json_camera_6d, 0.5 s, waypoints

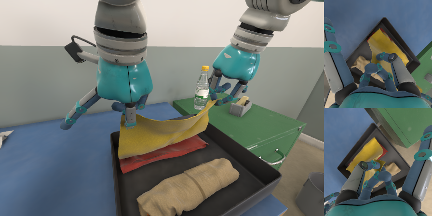R 138 -24 319, -15 71 69, 38 68 -62, 0, tips 0 -3 119, 98 0 106, 0 9 124, 17 0 79. L -70 22 247, -15 71 68, -37 -68 63, 0, tips 0 4 120, 98 0 107, 0 -9 123, 17 0 79. Base. Head -26 26. Camera 291, 0 -90 -44
{"right": {"position": [0.138, -0.024, 0.319], "rotation": [0.913, -0.172, 0.371, 0.382, 0.681, -0.624], "gripper": 0.000, "thumb": [0.000, -0.003, 0.119], "index": [0.098, 0.000, 0.106], "middle": [0.000, 0.009, 0.124], "ring": [0.017, 0.000, 0.079]}, "left": {"position": [-0.070, 0.022, 0.247], "rotation": [-0.915, 0.161, -0.371, -0.375, -0.682, 0.628], "gripper": 0.000, "thumb": [0.000, 0.004, 0.120], "index": [0.098, 0.000, 0.107], "middle": [0.000, -0.009, 0.123], "ring": [0.017, 0.000, 0.079]}, "base": [0.000, 0.000, 0.000], "head": [-0.449, 0.450]}

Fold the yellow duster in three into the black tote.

{"right": {"position": [0.141, -0.026, 0.305], "rotation": [0.911, -0.174, 0.375, 0.386, 0.682, -0.622], "gripper": 0.000, "thumb": [0.000, 0.001, 0.117], "index": [0.097, 0.000, 0.106], "middle": [0.000, 0.003, 0.120], "ring": [0.017, 0.000, 0.079]}, "left": {"position": [-0.065, 0.021, 0.235], "rotation": [-0.914, 0.161, -0.371, -0.375, -0.683, 0.627], "gripper": 0.000, "thumb": [0.000, 0.000, 0.118], "index": [0.098, 0.000, 0.107], "middle": [0.000, -0.003, 0.120], "ring": [0.017, 0.000, 0.079]}, "base": [0.000, 0.000, 0.000], "head": [-0.448, 0.449]}
